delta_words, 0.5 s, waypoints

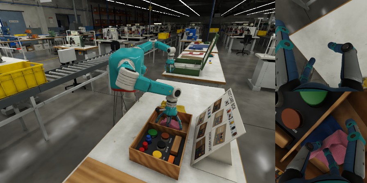R 184 559 691, -7 99 -15, 43 17 89, 0, tips 0 -4 124, 75 0 122, 0 10 124, -75 0 122. L 349 466 1510, 1 100 1, 99 -1 -11, 48, tips 0 31 123, 94 0 111, 0 -31 123, -97 0 108. Base. Camera 616, 0 43 90, 100 1 0

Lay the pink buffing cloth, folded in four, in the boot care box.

R right 1 down 2 near 1 tipaway 0 open 3t500492498i515500491m500502498r485500492 L right 0 tipaway 0 open 1t500499500i503500497m500500500r500500500 B500500500
